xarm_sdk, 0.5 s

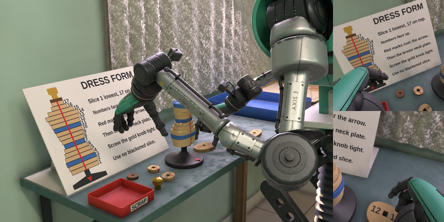R 416 -28 36, 7 39 -92, 98 -19 -1, 46, tips 15 5 124, 15 88 126, 6 44 74, -10 40 65, -21 39 59. L 372 312 173, 1 -38 -92, -100 -1 0, 96, tips 15 12 123, 21 -106 124, 4 -106 125, -13 -107 122, -28 -104 102. Camera -295 1054 496, 60 -75 -27, -78 -62 -2
right.set_servo_cartesian([415.9, -27.5, 35.7, -179.5, -23.1, 79.1])
right.set_gripper_position(405)
right.move_thumb(15.1, 5.2, 124.4)
right.move_index(15.5, 88.1, 125.6)
right.move_middle(6.4, 43.9, 74.3)
right.move_ring(-9.5, 40.0, 65.5)
right.move_little(-21.3, 39.4, 59.2)
left.set_servo_cartesian([372.1, 312.1, 173.3, -179.8, -22.6, -89.6])
left.set_gripper_position(850)
left.move_thumb(15.1, 12.0, 123.1)
left.move_index(21.1, -105.7, 124.2)
left.move_middle(4.0, -106.2, 125.3)
left.move_ring(-12.5, -106.9, 121.5)
left.move_little(-28.1, -104.4, 102.2)

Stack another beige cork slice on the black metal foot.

right.set_servo_cartesian([416.9, -28.3, 34.3, -179.5, -23.1, 78.8])
right.move_thumb(15.1, 5.3, 124.4)
right.move_index(15.5, 88.7, 125.5)
right.move_middle(5.7, 43.8, 73.7)
right.move_ring(-9.6, 40.0, 65.2)
right.move_little(-20.9, 39.6, 58.4)
left.set_servo_cartesian([372.1, 312.0, 173.0, -179.9, -22.7, -89.6])
